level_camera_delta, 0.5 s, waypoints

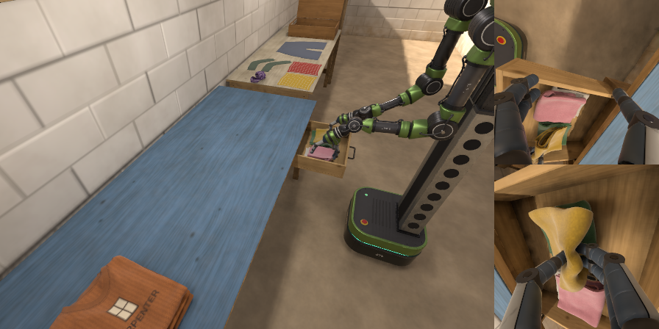R 554 967 1392, -39 91 16, 84 42 -34, 6, tips 0 -17 146, 12 4 147, -12 7 147. L 407 892 1081, -19 98 8, -97 -20 11, 110, tips 0 64 145, 12 -63 146, -12 -63 146. Base. Camera 1725, -1 67 75, 100 2 0

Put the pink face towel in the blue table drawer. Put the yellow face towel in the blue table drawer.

R421380532500500502494t500520491i500485493m500484493 L500500500500500500499t500499500i500501500m500500501
